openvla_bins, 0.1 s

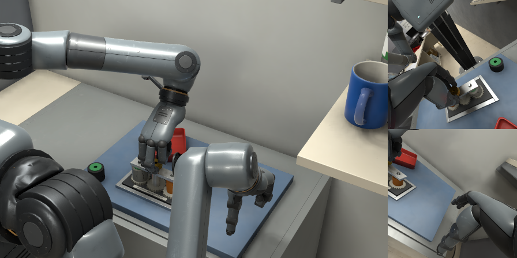R 100 157 1087, -1 81 59, 52 -50 70, 96, tips 17 -13 122, 29 106 123, 6 107 125, -13 40 67. L -85 70 1230, -1 80 59, 42 -54 73, 22, tips 16 -28 124, 25 -66 126, 6 -67 126, -13 -40 67. Camera 885, 1 -81 -59

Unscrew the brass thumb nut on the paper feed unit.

128 128 128 128 128 128 255 128 128 128 128 128 128 128 128 128 128 128 128 128 128 128 128 93 101 15 129 123 126 128 131 128 128 130 127 128 128 128
